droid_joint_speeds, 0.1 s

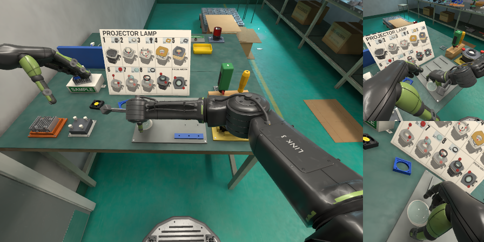R joints 76 -7 -98 71 39 -71 93, 527 161 27, 4 11 -99, 100 0 4, 50, tips 15 2 124, 15 91 126, 6 43 75, -10 40 66, -21 39 60. L joints 54 71 -26 100 111 -80 17, 440 293 287, -21 -54 -82, -93 36 1, 96, tips 15 12 123, 21 -106 124, 4 -106 125, -13 -107 122, -28 -104 102. Torso joints 397. Base. Head -1 51. Camera 99 2 553, 63 -1 -78, -2 -100 0

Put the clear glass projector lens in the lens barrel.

[-0.17, -0.01, 0.13, -0.06, -0.18, -0.03, -0.09, 0.48, 0.000, 0.000, 0.000, 0.000, 0.000, 0.000, 0.000, 0.000, 0.000, 0.000, 0.000, 0.000, 0.000, 0.000, 0.000, 0.00, 0.00, 0.00, 0.00, 0.00, 0.00, 0.00, 0.00, 0.000, 0.000, 0.000, 0.000, 0.000, 0.000, 0.000, 0.000, 0.000, 0.000, 0.000, 0.000, 0.000, 0.000, 0.000, 0.000, 0.000, 0.000, 0.00, 0.00, 0.00]
